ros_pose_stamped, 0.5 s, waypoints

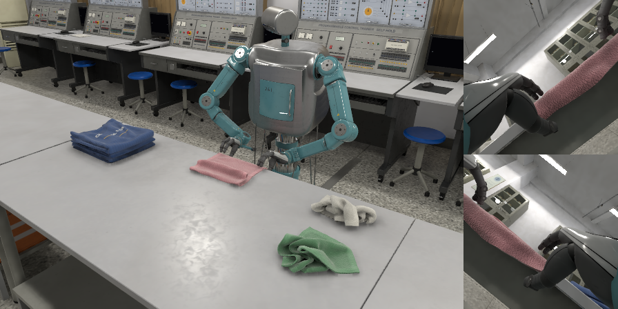R 433 -98 789, 87 13 -47, 46 7 88, 66, tips 15 6 125, 21 87 126, 4 87 125. L 448 121 785, 87 -11 -47, -47 6 -88, 66, tips 15 -6 125, 21 -87 126, 4 -87 125. Base. Camera 1808 939 1598, -73 -53 -42, -59 81 0
right_pose: {position: {x: 0.4331, y: -0.0982, z: 0.7892}, orientation: {x: 0.559, y: 0.649, z: 0.393, w: 0.335}}
right_gripper: {position: 0.0661}
right_thumb: {thumb_x: 0.0150, thumb_y: 0.0062, thumb_z: 0.1245}
right_index: {index_x: 0.0213, index_y: 0.0875, index_z: 0.1256}
right_middle: {middle_x: 0.0041, middle_y: 0.0871, middle_z: 0.1251}
left_pose: {position: {x: 0.4480, y: 0.1208, z: 0.7854}, orientation: {x: -0.567, y: 0.644, z: -0.387, w: 0.339}}
left_gripper: {position: 0.0657}
left_thumb: {thumb_x: 0.0152, thumb_y: -0.0063, thumb_z: 0.1246}
left_index: {index_x: 0.0210, index_y: -0.0871, index_z: 0.1256}
left_middle: {middle_x: 0.0037, middle_y: -0.0870, middle_z: 0.1253}
base: {forward: 0.0000, left: 0.0000, turn_left: 0.000}

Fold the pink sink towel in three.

right_pose: {position: {x: 0.4627, y: -0.0979, z: 0.7940}, orientation: {x: 0.559, y: 0.649, z: 0.393, w: 0.335}}
right_gripper: {position: 0.0664}
right_thumb: {thumb_x: 0.0151, thumb_y: 0.0060, thumb_z: 0.1245}
right_index: {index_x: 0.0213, index_y: 0.0877, index_z: 0.1256}
right_middle: {middle_x: 0.0041, middle_y: 0.0878, middle_z: 0.1251}
left_pose: {position: {x: 0.4801, y: 0.1211, z: 0.7890}, orientation: {x: -0.567, y: 0.644, z: -0.387, w: 0.339}}
left_gripper: {position: 0.0659}
left_thumb: {thumb_x: 0.0154, thumb_y: -0.0058, thumb_z: 0.1245}
left_index: {index_x: 0.0209, index_y: -0.0868, index_z: 0.1255}
left_middle: {middle_x: 0.0038, middle_y: -0.0872, middle_z: 0.1253}
base: {forward: 0.0001, left: 0.0000, turn_left: 0.000}
